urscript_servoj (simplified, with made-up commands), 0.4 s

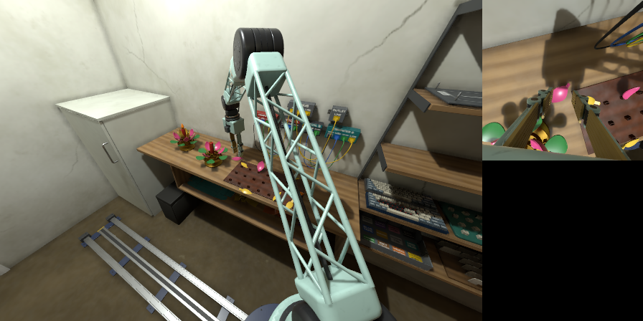R joints 5 50 77 -8 55 71, 945 -110 69, -4 -11 -99, -95 -31 7, 52. Torso joints 18. Base. Head -20 37. Camera 62 181 682, 75 -27 -60, -34 -94 0
servoj([0.0804, 0.8718, 1.3386, -0.1326, 0.9647, 1.2454])
rq_move(179)
set_torso([0.018])
set_base([0.000, 0.000, 0.0000])
set_head([-0.3444, 0.6404])

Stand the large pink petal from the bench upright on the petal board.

servoj([0.1049, 0.8586, 1.3580, -0.0197, 0.9272, 1.6885])
set_base([0.000, 0.000, 0.0001])
